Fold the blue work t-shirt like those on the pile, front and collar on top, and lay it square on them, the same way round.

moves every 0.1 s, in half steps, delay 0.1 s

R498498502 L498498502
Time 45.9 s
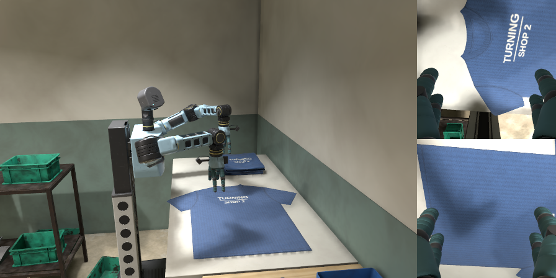C516 R505650565500600500483500598112t519434631i519566631m481566631r481434631e437599530 L518640665500600501517501402112t519566631i519434631m481434631r481566631e469598723

B500497499
B500489498
L496500500 B499478496
B498467494
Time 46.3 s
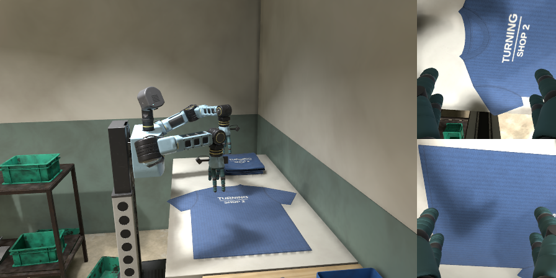C516 R505650563500600500483500599112t519434631i519566631m481566631r481434631e437599528 L518640663500600500517500401112t519566631i519434631m481434631r481566631e470598721

B498457492
R496502492 B498450490
B497446489
B497443489
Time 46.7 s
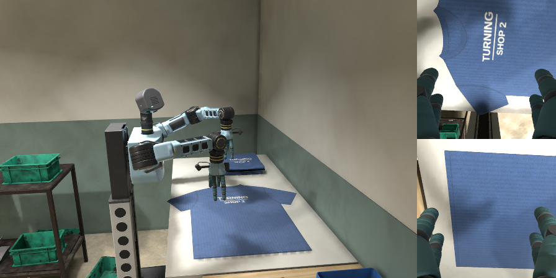C516 R505650541500600500485500599112t519434631i519566631m481566631r481434631e436599511 L520640640500600501514501401112t519566631i519434631m481434631r481566631e474598703

B497443490
B497445490
B497450490
B498457491
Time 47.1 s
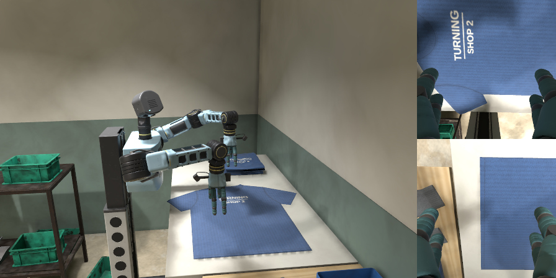C516 R505651514500600500488500599112t519434631i519566631m481566631r481434631e435599486 L523640612500600501511501401112t519566631i519434631m481434631r481566631e478598677

B499466493
B499476496
B499487498
hold
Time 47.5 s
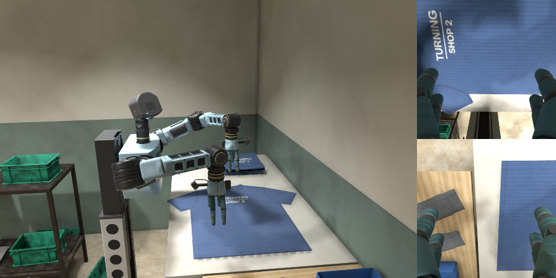C516 R504651499500600500490500600112t519434631i519566631m481566631r481434631e434599470 L524640597500600501510501400112t519566631i519434631m481434631r481566631e480598660

hold
hold
hold
hold
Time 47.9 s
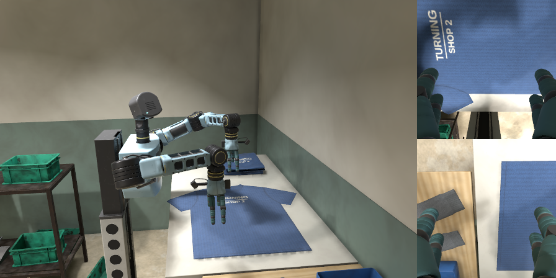C516 R503650500500600500490500600112t519434631i519566631m481566631r481434631e433599469 L524640598500600500510500400112t519566631i519434631m481434631r481566631e480598659

hold
hold
hold
L497498510
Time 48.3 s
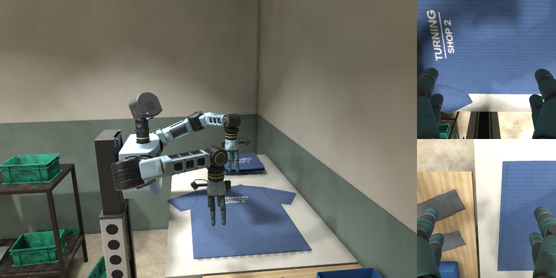C516 R504650499500600500490500600112t519434631i519566631m481566631r481434631e433599469 L524640597500600501509501400112t519566631i519434631m481434631r481566631e480598659

L495496514502500498500
L495494524504502496500
L494492536506502492500
L493488552507504490500
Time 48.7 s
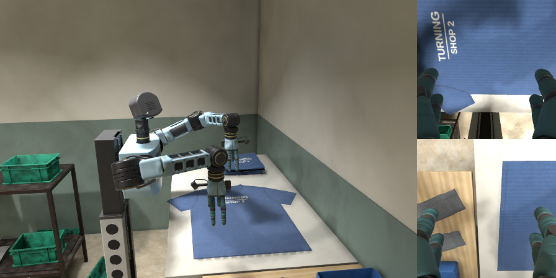C516 R504650499500600500490500600112t519434631i519566631m481566631r481434631e433599469 L524640599501600502509502400112t519566631i519434631m481434631r481566631e480598660

L490486566509504488500
L489482582511504487500
L489480592513504485500
L486478601515504483500
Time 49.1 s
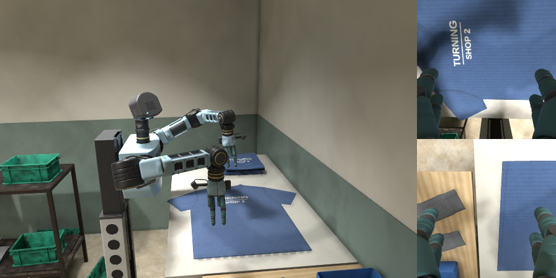C516 R504650499500600500490500600112t519434631i519566631m481566631r481434631e433599469 L523637611509599507507507400112t519566631i519434631m481434631r481566631e477596669

L486476609515506483500
L486476613517506483500
L486476613517506481500
L486476613517506481500e442498571
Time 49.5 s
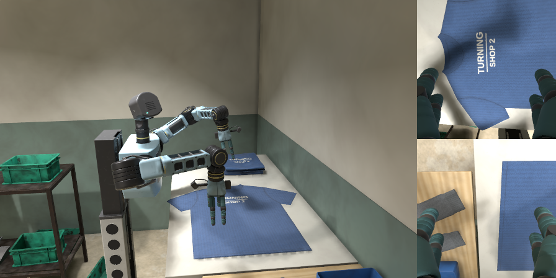C516 R504650499500600500490500600112t519434631i519566631m481566631r481434631e433599469 L521634628519597514505513401112t519566631i519434631m481434631r481566631e470595683

L488476613517506481500
L487476615517506481500
L487476615517504481500
L485476615517504481500
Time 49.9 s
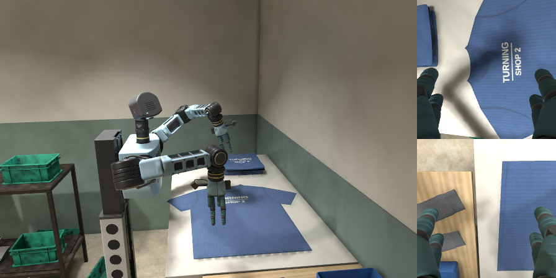C516 R504650499500600500490500600112t519434631i519566631m481566631r481434631e433599469 L520629650533592523503524403112t519566631i519434631m481434631r481566631e459596696

L486476613517506481500
L486476613517506481500
L488476613517506481500
L488476613517504481500
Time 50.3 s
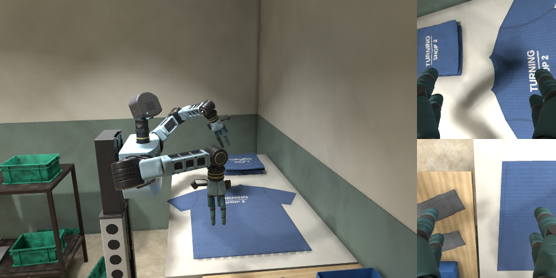C516 R504650499500600500490500600112t519434631i519566631m481566631r481434631e433599469 L518625670544584530503532405112t519566631i519434631m481434631r481566631e447601707

L488476613517504481500
L486476613519504481500
L486478613517506481500
L486478607517506481500
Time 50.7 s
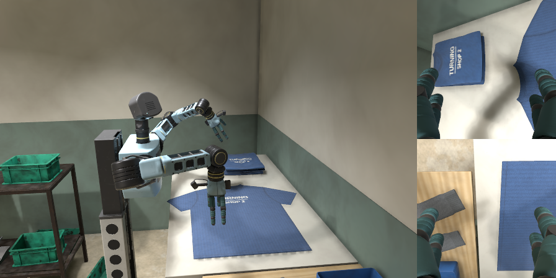C516 R504650499500600500490500600112t519434631i519566631m481566631r481434631e433599469 L517621688553577536504540408112t519566631i519434631m481434631r481566631e434609714

L488478601515504481500
L489480590515504483500
L490484578513504487500
L490488564511502489500
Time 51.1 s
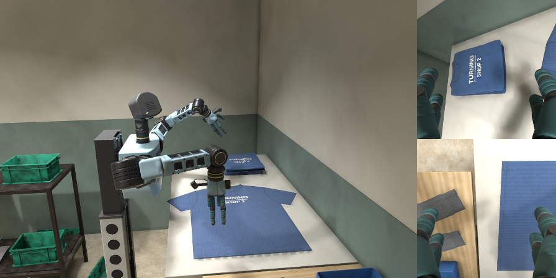C516 R504650499500600500490500600112t519434631i519566631m481566631r481434631e433599469 L515617706563567540506548412112t519566631i519434631m481434631r481566631e423617718

L493490552509502490500
L494492536
L495494524504500496500
L497496512
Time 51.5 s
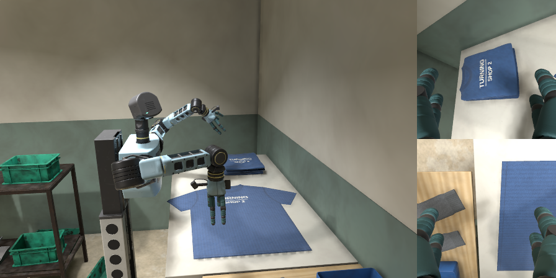C516 R504650499500600500490500600112t519434631i519566631m481566631r481434631e433599469 L514615716567561543507552415112t519566631i519434631m481434631r481566631e417621718

L498498504502500498500
L498498500
hold
hold
hold
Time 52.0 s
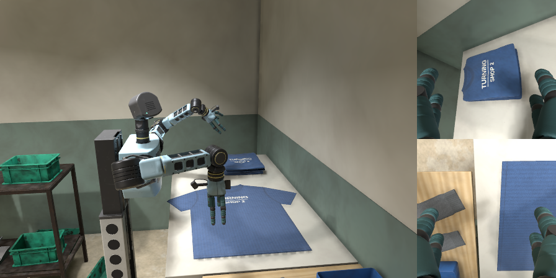C516 R504650499500600500490500600112t519434631i519566631m481566631r481434631e433599469 L514615717568560543508553415112t519566631i519434631m481434631r481566631e417622718

hold
L496498500
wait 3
R498502500500496500500t500502500i500499500m500499500r500501500 L496506496t500498500i500502500m500502500r500498500
R498506502500492500500t500506502i500491503m500491503r500509503 L495514490t500494502i500509503m500509503r500491503
R500512506500482500500t500504500i500496500m500496500r500504500 L489528479t500496500i500504500m500504500r500495500
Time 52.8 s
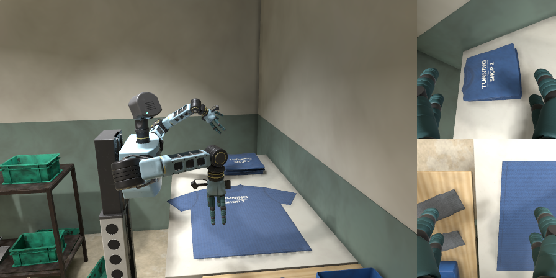C516 R504651499500600500489500599112t519435631i519565631m481565631r481435631e433599469 L514615717568560543508553415112t519565631i519435631m481435631r481565631e416622718

R499518510500474500500t500506502i500491503m500491503r500509503 L486540471t500494502i500510503m500510503r500490503
R499522512500468500500t500514503i500477504m500477504r500523504 L482550465t500485503i500523504m500523504r500477504
R499522514500468500500t500502499i500499499m500499499r500501499 L482552463t500498499i500501499m500501499r500499499
R499522514500468498500i500505497m500505497r500495497 L482554463
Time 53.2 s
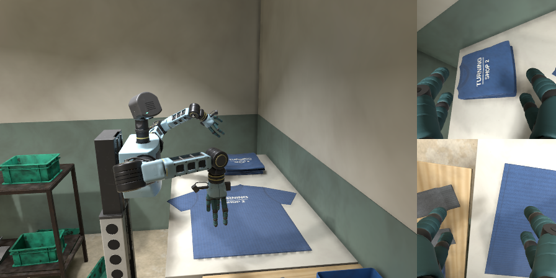C516 R504654501499600500474500597087t519446634i519550635m481550635r481450635e435601468 L512623712568559544508553416087t519553634i519450635m481450635r481549635e414624718

R501522512500468498500t500496497i500509496m500509496r500491496 L482554463t500504497i500492496m500492496r500508496
R501524512500466500500t500501499i500502498m500502498r500498498e506512494 L482554463t500498499i500498498m500498498r500502498e488518499
R499522512500468500500t500504500e512518495 L484550465t500496500i500502499m500502499r500498499
R499518510500474500500t500505500i500497499m500497499r500503499e510516497 L488540471t500495500i500503499m500503499r500497499
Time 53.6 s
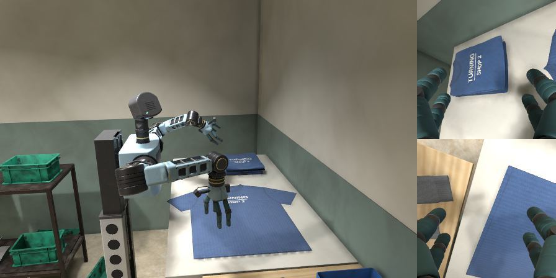C516 R504658503500600500455500589096t519444631i519557632m481557632r481443632e437603467 L509632706568559544508553416095t519555631i519444632m481444632r481556632e411627718

R500512508500482500500i500497499m500497499r500503499 L489528479t500497500i500504500m500504500r500496500
Ri500496500m500496500r500504500 L493514490t500493500i500510501m500510501r500490501
Rt500506500i500490501m500490501r500510501 Lt500486501i500521501m500521501r500479501
Rt500512500i500482501m500482501r500518501 Lt500501500i500500499m500500499r500501500
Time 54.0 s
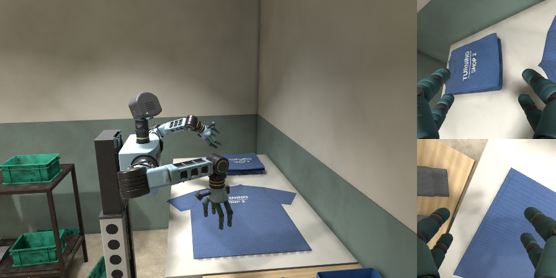C516 R505660504499600500446500584088t519448631i519553631m481553631r481447631e438606467 L508637702568559543508553415082t519549631i519451632m481451632r481549632e410629718

Rt500499500i500500499m500500499r500500499 L498500500i500494499m500494499
Ri500506499m500506499r500494499
Lr500505499
hold
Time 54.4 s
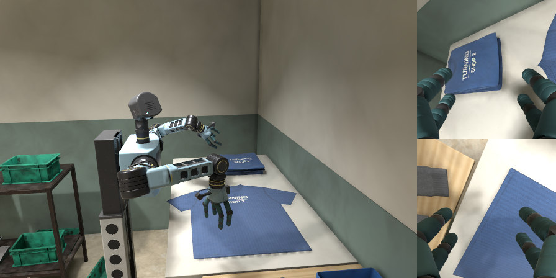C516 R505660504500600500446500584083t519450631i519549631m481549631r481451631e438606467 L508637702568559543508553415085t519551631i519450631m481450631r481550632e410629718

hold
R496498500
hold
hold
hold
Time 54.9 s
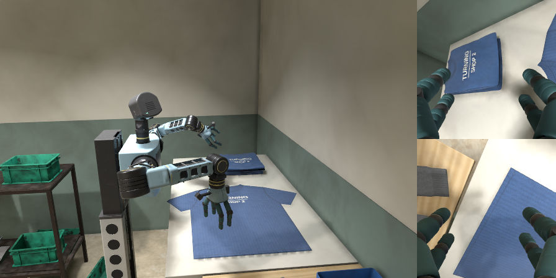C516 R504660504500600500446500584087t519449631i519551631m481551631r481449631e438606467 L508637702568559543508553415086t519551631i519449631m481449631r481551631e410629718

R498500500500498500500i500498500m500498500r500502500 L496500498498498500500i500501500m500501500r500499500
R498502502i500499500m500499500r500501500 L496502496496496500500
R498504502500496500500t500504500i500493501m500493501r500507501 L494506492496492500500t500496501i500507501m500507501r500493501
R498506504500494498500t500499500i500499500m500499500r500501500 L495508490494490500500t500498500i500501500m500501500r500499500
R500508506500490498500t500504500i500493500m500493500r500507500 L493510486492488502500t500496500i500507500m500507500r500493500
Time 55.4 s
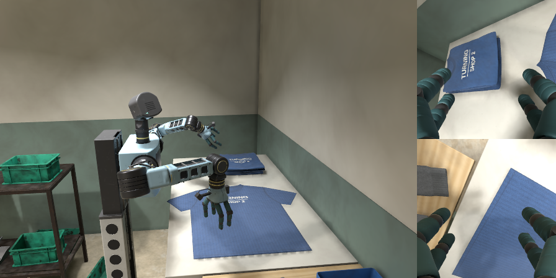C516 R504660505499600500445500584084t519449631i519550631m481550631r481450631e438606467 L507638702567560544510551415084t519551631i519451631m481451631r481550631e410628718

R500510508502488500500t500501500i500500499m500500499r500500499 L493512482490484501500t500500499i500499499m500499499r500501499
R499512510500486500500t500504500i500495500m500495500r500505500 L491516477486480501500t500497500i500505500m500505500r500495500
R499514512500484500500t500501500i500502500m500502500r500498500 L489520473484476501500t500500499i500498500m500498500r500502500
R501516514500482500500 L488524471482472501500i500498500m500498500
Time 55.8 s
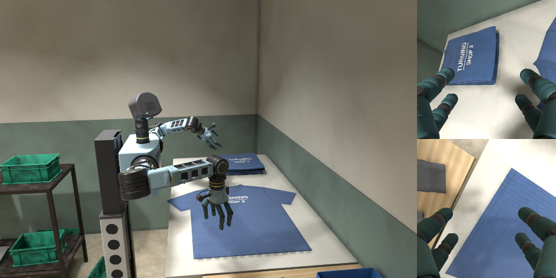C516 R505662506500600500440500580078t519452631i519546631m481546631r481454631e439607467 L506640699562563546517546413078t519548631i519454631m481454631r481546631e414626718

R501518514500480500500i500502500m500502500r500498500 L486528467480468503500i500498500m500498500r500502500
R501520516500478500500 L486532465478466503500
R501522516500476498500i500499500m500499500r500501500 L486534465478464503500t500499501r500499500
R501524516502476498500t500504500i500493500m500493500r500507500 L486534465478464503500
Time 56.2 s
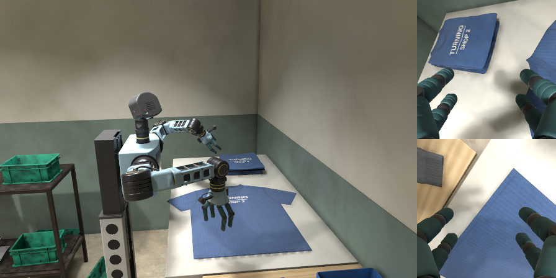C516 R505665508500600500431500572078t519453631i519547631m481547631r481453631e441608467 L504645693553569549533536413079t519548630i519453631m481453631r481547631e421622718

R501524516502476500500t500499500i500499500m500499500r500501500 L486536465476464503500t500498501r500500499
R501524516500476500500t500504500i500494500m500494500r500506500 L486536465476462503500t500494500i500506500m500506500r500495500e542474492
R501524516500476500500t500501500i500502500m500502500r500498500 L486538467476462503500t500498500i500502500m500502500r500499500
R499524516500476498500t500501500 L486538469476462503500t500495500i500508500m500508500r500491500
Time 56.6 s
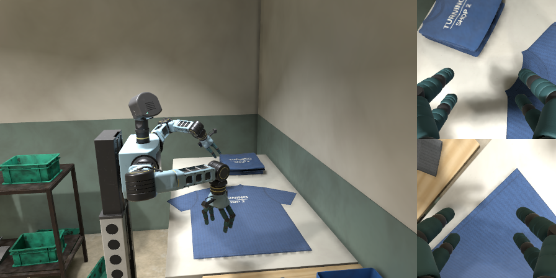C516 R506669511500600500422500563074t519454631i519544631m481544631r481456631e444608467 L502651688543576549549526417077t519546631i519453631m481453631r481547631e429618717

R499524514500476498500i500502500m500502500r500498500 L486540469476464503500t500501500i500500499m500500499r500499500
R499524514500474500500 L486540469476464503500i500499500m500499500r500501500
R501526514500474500500i500499500m500499500r500501500 L488540471476464503500t500501500i500498500m500498500r500502500
R501526514502476500500t500504500i500494500m500494500r500506500 L489542473476462503500
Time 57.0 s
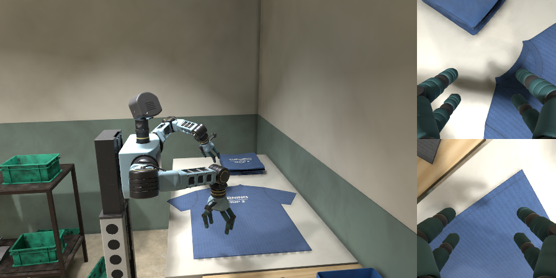C516 R506674514500600500413500549073t519455631i519544631m481544631r481456631e446607468 L499659682529584545569515429070t519543631i519457631m481457631r481542631e435615716

R501526512502476498500t500499500i500500499m500500499r500500499 L489544475476462503500i500501500m500501500r500499500
R499526510500476500500t500506500i500492500m500492500r500508500 L487544475476464503500t500496500i500507500m500507500r500494500
R499526510500476500500t500500499i500499500m500499500r500501500 L487544475474464503500t500501500i500501500m500501500r500499500
R499526510500476500500t500501500i500501500m500501500r500499500 L489544479474464503500t500496500i500507500m500507500r500493500
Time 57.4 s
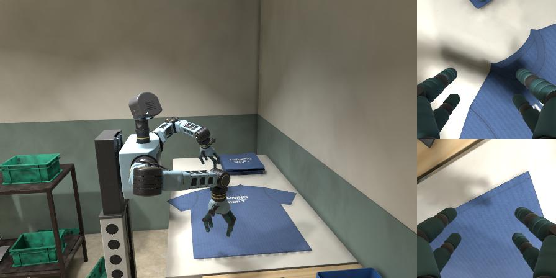C516 R507679516500600500407500537069t519456631i519542631m481542631r481458631e449605469 L498666677519590539582508443071t519543631i519457631m481457631r481543631e439616715

R499526510500476498500i500502500m500502500r500498500 L489546481476462501500t500499500i500499500m500499500r500501500
R499526510502476498500 L489546481476462501500t500499500
R499526510500474498500i500499500m500499500r500501500 L489546481476462501500i500498500m500498500r500502500
R500526508500474500500t500504500i500493500m500493500r500507500 L491548483476464503500
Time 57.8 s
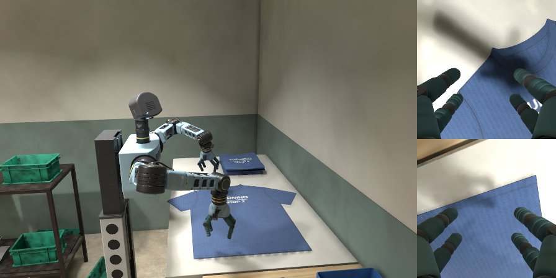C516 R507683518500600500403500522067t519458631i519541631m481541631r481459631e452605471 L496674673510595529592502462064t519541631i519461631m481461631r481539631e439618715

R500528508500476500500t500502500i500499500m500499500r500501500 L491550487476464503500t500499500i500501500m500501500r500499500
R500528506500478500500t500504500i500494500m500494500r500506500 L493548490476466503500t500496500i500507500m500507500r500493500
R500526506500478500500t500501500i500502500m500502500r500498500 L493546490478466501500t500500499i500501500m500501500r500500499
R498522504500480500500 L492542492480468501500t500496499i500507499m500507499r500493499
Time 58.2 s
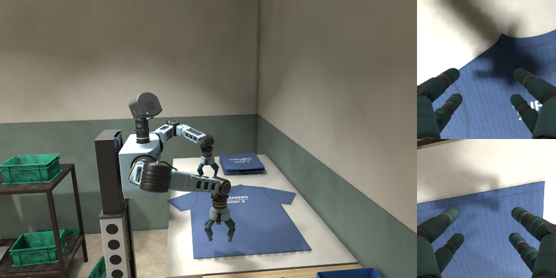C516 R507689519500600500400500506061t519461631i519538631m481538631r481462631e455604472 L494684670503599514599499486063t519540631i519461631m481461631r481539631e438621715

R498520504502482498500i500502500m500502500r500498500 L494538492482472501500t500499500i500499500m500499500r500501500
R498518502502484498500 L494532494484476501500t500499500m500498500
R498516502500486500500t500501500i500498500m500498500r500502500 L496526496486480501500m500498500
R498512500t500504499i500493499m500493499r500507499 L496522498m500499500r500501500e494502502
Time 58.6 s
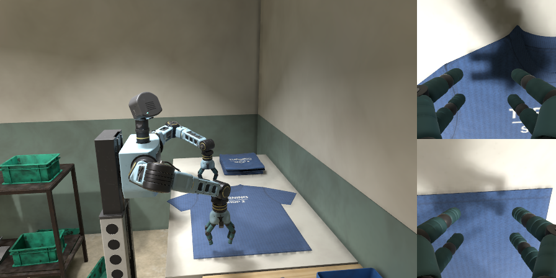C516 R507693520500600501400500494061t519461631i519539631m481539631r481461631e457604473 L493691668500600503600500504058t519538631i519463631m481463631r481537631e436623716

R498508502500496500500t500500499i500499500m500499500r500501500 L496518498496494500500t500499500i500501500e500498500
R498506502t500501500 L496514498i500501500r500499500
R498506500t500499500 L496508498
Ri500501500m500501500r500499500
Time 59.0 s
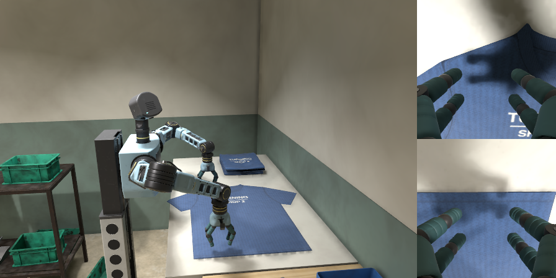C516 R507695520500600500401500490057t519463631i519536631m481536631r481464631e458604473 L493695668500600500600500510058t519537631i519463631m481462631r481538631e436624716

R498500500
hold
hold
R498500500 L498502500
R498504500 L498504500
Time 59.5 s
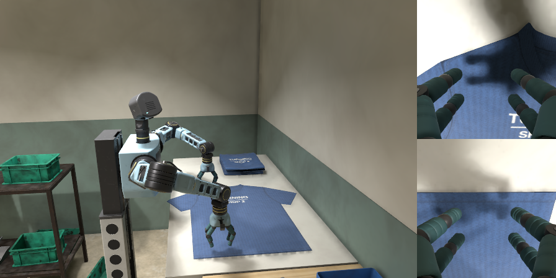C516 R507696520500600501401500490058t519463631i519537631m481537631r481463631e458604473 L493695668500600500600500510058t519537631i519463631m481462631r481537631e436624716

R498508500 L500508498
R498510500 L500510498
R498512500 L500512498
R498512500 L498512498
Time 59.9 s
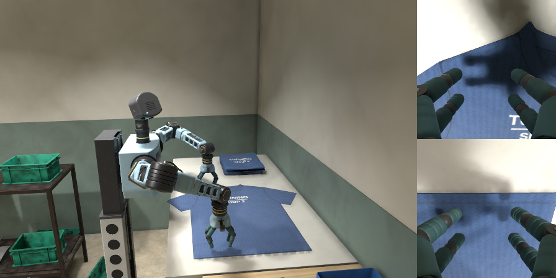C516 R507697520500600501401500490058t519463631i519537631m481537631r481463631e459604474 L493697667500600500600500510058t519537631i519463631m481462631r481537631e436624716

R498512500 L498514498
R498512500 L498514498
R500512500 L498514498
R500512502 L498512498
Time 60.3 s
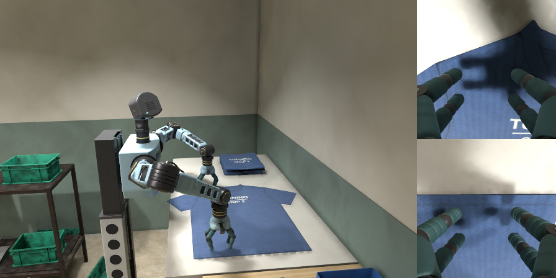C516 R507699520500600501401500490058t519463631i519537631m481537631r481463631e460605474 L493699667500600500600500510058t519537631i519463631m481462631r481537631e437625716

R500512502 L500512498
R498512500498500500500 L500512498
R498512500 L500512498
R498510500 L498510498
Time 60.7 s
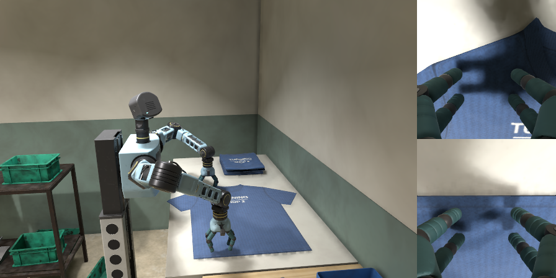C516 R508702520500600500401500490058t519463631i519537631m481537631r481463631e462605475 L493702667500600500600500510058t519537631i519463631m481462631r481537631e438625715

R498508500 L498508498
hold
hold
hold
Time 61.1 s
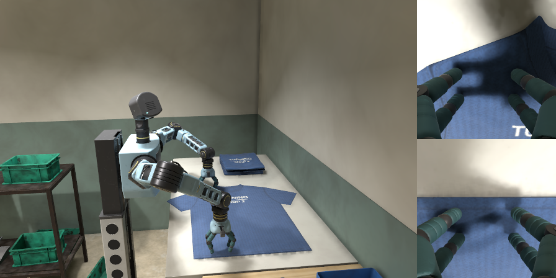C516 R508703520500600500401500490058t519463631i519537631m481537631r481463631e463605476 L493703666500600500600500510058t519537631i519463631m481462631r481537631e439625715

hold
R498500500 L498502500
R498502500
R498504500 L498504500
R498506500
R498506500 L498504500
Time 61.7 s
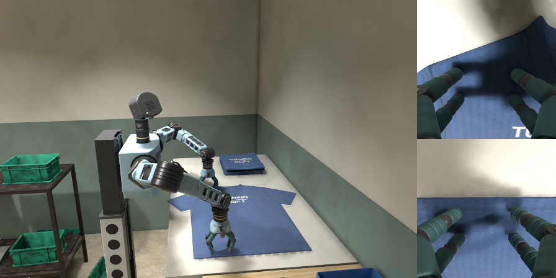C516 R508704520500600500401500490058t519463631i519537631m481537631r481463631e463605476 L493704666500600500600500510058t519537631i519463631m481462631r481537631e439626715

R498504500 L498504500
R498504500 L498504500
R498504500 L500504500
R498506500 L500504500
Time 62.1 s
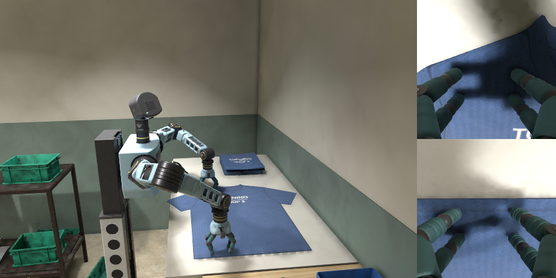C516 R508705520500600500401500490058t519463631i519537631m481537631r481463631e464605476 L493705666500600500600500510058t519537631i519463631m481462631r481537631e439626715

L498504500
R498504500 L498504500
R498504500 L498504500
L498506500
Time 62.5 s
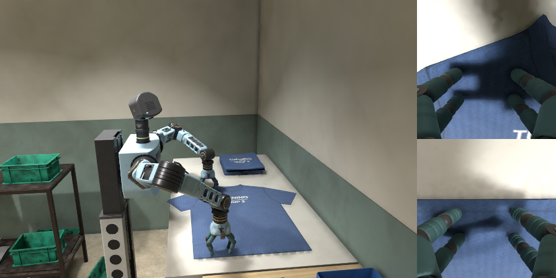C516 R508706521500600500401500490058t519463631i519537631m481537631r481463631e464605476 L493705666500600500600500510058t519537631i519463631m481462631r481537631e439626715

Lm500501500
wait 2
Li500499500
Rt500503500i500495500m500495500r500505500 Lt500497500i500505500m500505500r500495500
Rt500510499i500485498m500485498r500515498 Lt500490499i500515498m500515498r500485498
Rt500517498i500475495m500475495r500525495 L498502500t500484497i500524495m500524495r500476495
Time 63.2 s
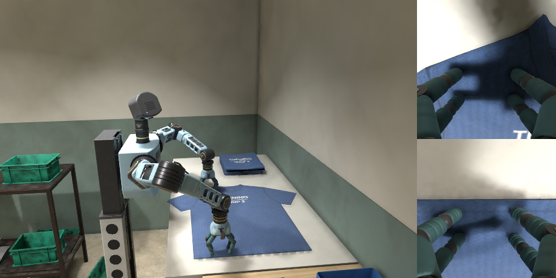C516 R508706521500600500401500490055t519464631i519535631m481535631r481464631e465605477 L493706666500600500600500510055t519536631i519465631m481464631r481536631e440626715

Rt500515497i500478495m500478495r500522495 Lt500485497i500521495m500521495r500478495
Rt500510499i500488498m500487498r500513498 L498502502t500491499i500512498m500512498r500488498
R498502500m500496500r500504500 L498502500t500496501i500503501m500503501r500496501
Rt500502501i500501502m500501502r500499502 L498502500i500499502m500499502r500501502
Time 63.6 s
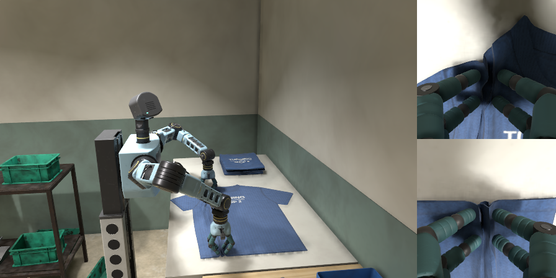C516 R508706521500600500401500490017t519481628i519514627m481514627r481486627e465605477 L494706666500600500600500510018t519520628i519486627m481485627r481515628e440626715

R498502500t500500501i500503502m500502502r500498502 Li500498502m500498502r500502502
Rt500500501i500503502m500503502r500497502 L498504500t500500501i500498501
R498504500i500503502 Li500498501m500498501r500502501
Rt500499501m500503501 Li500497501m500498501r500502501
Ri500503501m500503501r500497501 Lt500501501m500497501r500503501
Rt500498501m500504501r500496501 Li500497501r500503501
Rt500495502i500507502m500507502r500492502 Lt500505501i500493501m500493501r500507501
R498504498t500491502i500511502m500511502r500488502 Lt500509501i500489501m500489501r500511501
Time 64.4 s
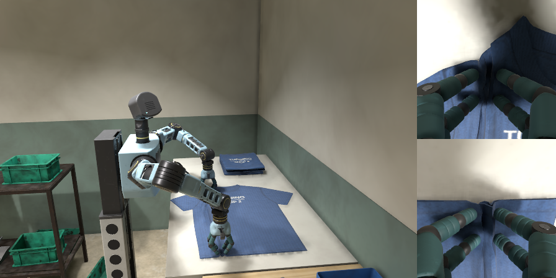C516 R508706521500600500401500490019t519481630i519516630m481517629r481484629e465605477 L494706666500600500600500510020t519519630i519483629m481483629r481517630e440626715

Rt500489501i500513501m500512501r500487501 L498504500t500510501i500488501m500489501r500512501
R500504498t500490500i500512501m500511501r500489501 Lt500510501i500490501m500490501r500510501
Rt500492500i500510501m500510501r500491501 Lt500508501i500492501m500492501r500508501
Ri500508500r500492501 Lt500506501i500493501m500493501r500507501
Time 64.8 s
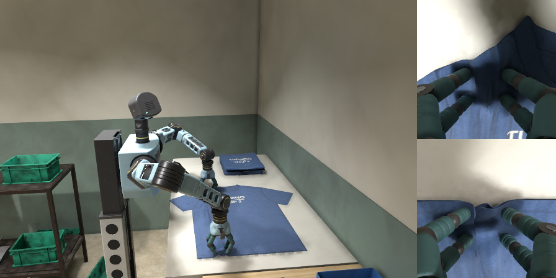C516 R508706521500600500401500490038t519472631i519527631m481526631r481474630e465605477 L493706666500600500600500510038t519527631i519473630m481473630r481527630e440626715

R498504500t500497500m500507500
Rt500502500i500496500m500496500r500504500 L498504500t500498500i500503500m500504500r500496500
Rt500513497i500479495m500480495r500520495 Lt500487497i500519496m500520496r500480495
Rt500523493i500464487m500465487r500534487 Lt500477493i500534488m500534488r500466488
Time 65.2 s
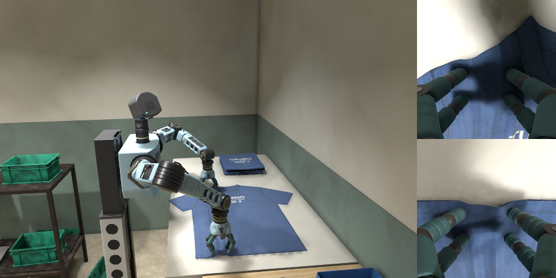C516 R508706521500600500401500490048t519468631i519532631m481531631r481470631e465605477 L493705666500600500600500510047t519531631i519469631m481468631r481531631e440626715

Rt500526491i500463483m500463483r500536483 Lt500475491i500537484m500536484r500464484
Rt500517495i500477490m500477490r500523490 Lt500483495i500523490m500523490r500477490
R496500500t500506500i500494500m500489497r500511497 Lt500495500i500505500m500510498r500491498
R496502500t500501502i500499502m500495500r500506500 L498500500t500499502i500500503m500504501r500496501
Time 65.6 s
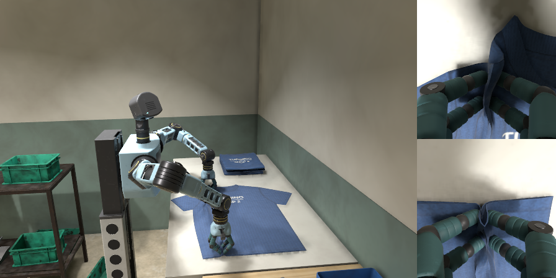C516 R508706521500600500401500490001t519487626i519505623m481509625r481491625e465606477 L494706666500600500600500510001t519512626i519495624m481491625r481508625e440626715

Rt500500502i500502503m500497501r500503501 L498502500t500500502i500498503m500501501r500498501
R498504500t500499502i500503503m500499501r500501501 L498504500t500500501i500497502m500500501r500500501
Ri500504502m500500501r500500501 Lt500501501i500497502m500499501r500501501
Rt500498501i500504502m500501501r500499501 Lt500502501i500496502m500498501r500502501
